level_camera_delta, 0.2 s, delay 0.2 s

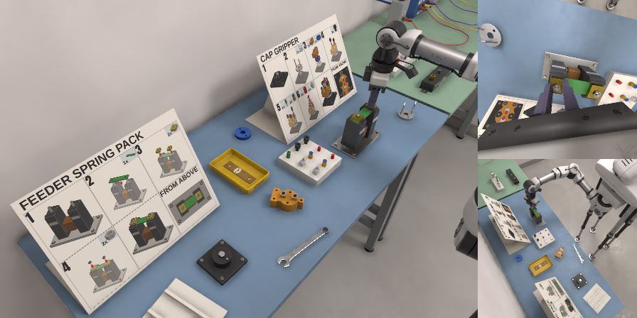R 418 721 1007, 0 100 0, -33 0 -95, 20. Base. Camera 1736, 0 69 72, 100 0 0

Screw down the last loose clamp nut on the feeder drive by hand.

R500500500500472500501 B500500500
